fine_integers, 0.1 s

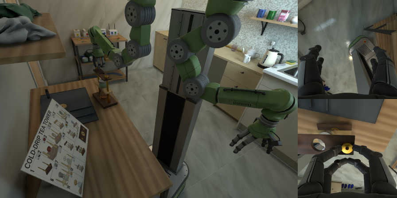R 61 -627 258, -1 -1 -100, -16 -99 1, 21, tips 18 -19 146, 18 18 146, -18 6 141, -18 -6 141. L 53 463 237, 0 0 -100, 67 -74 0, 126, tips 18 74 147, 18 -74 147, -18 -74 147, -18 74 147. Base. Camera 722 396 791, -65 -51 -57, -65 76 7
6073,-62735,25837,31244,-2549,-146,2104,1796,-1866,14637,1842,1838,14605,-1842,574,14141,-1842,-594,14129,5309,46332,23704,29294,11333,-4,12610,1842,7401,14657,1842,-7408,14653,-1842,-7408,14653,-1842,7408,14653,0,0,0

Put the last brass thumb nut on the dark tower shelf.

6248,-62118,25602,30178,-8268,-118,648,1796,-275,13999,2342,-420,13704,-1842,-209,13706,-1842,193,13695,5292,46319,23717,29287,11333,-16,12610,1842,7401,14657,1842,-7408,14653,-1842,-7408,14653,-1842,7409,14653,-11,-14,-1
